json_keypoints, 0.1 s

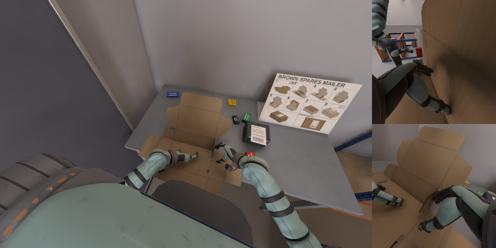R 362 -21 65, -9 50 -86, 95 30 7, 61, tips 13 3 105, 17 76 106, 4 76 105. L 337 130 11, 71 5 -70, -11 99 -4, 81, tips 11 8 102, 18 -91 103, 3 -90 105. Base. Head 22 52. Camera 76 27 656, 55 23 -80, 37 -93 -1
{"right": {"points": [372.4, -80.3, 169.0, 323.4, -32.6, 62.5, 400.1, -8.5, 68.5], "thumb": [13.0, 3.0, 104.6], "index": [17.2, 76.2, 105.6], "middle": [3.6, 76.1, 105.3]}, "left": {"points": [251.7, 123.7, 95.1, 331.3, 179.8, 8.8, 342.8, 79.9, 13.2], "thumb": [10.7, 8.3, 102.3], "index": [18.1, -91.4, 103.3], "middle": [3.4, -89.6, 105.2]}, "base": [0.0, 0.0, 0.000], "head": [0.378, 0.903]}

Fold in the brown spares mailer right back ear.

{"right": {"points": [356.2, -37.0, 173.4, 317.8, -5.2, 57.1, 394.3, 17.3, 65.6], "thumb": [12.8, 2.5, 104.6], "index": [18.2, 75.6, 105.1], "middle": [3.5, 76.2, 105.3]}, "left": {"points": [251.7, 123.8, 92.2, 330.9, 179.6, 5.4, 342.1, 79.7, 9.6], "thumb": [16.8, 6.5, 103.1], "index": [22.1, -96.3, 100.7]}, "base": [-0.2, 0.1, 0.000]}
